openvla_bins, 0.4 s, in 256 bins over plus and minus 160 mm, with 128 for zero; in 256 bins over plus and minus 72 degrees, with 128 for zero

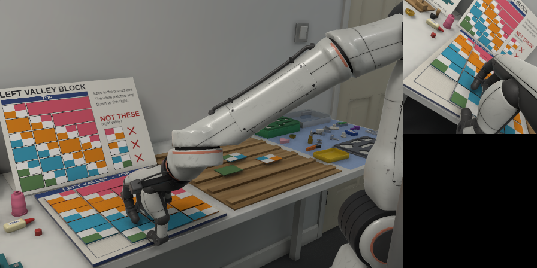R -127 214 873, -9 92 39, -61 -36 71, 31, tips 23 31 156, 23 101 157, 9 63 91, -14 60 81, -31 58 74. Base. Camera 479, 2 -95 -30

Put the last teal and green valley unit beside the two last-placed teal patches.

134 107 134 128 129 128 67 126 128 131 127 131 132 128 128 135 128 126 133 128 126 132 128 128 128
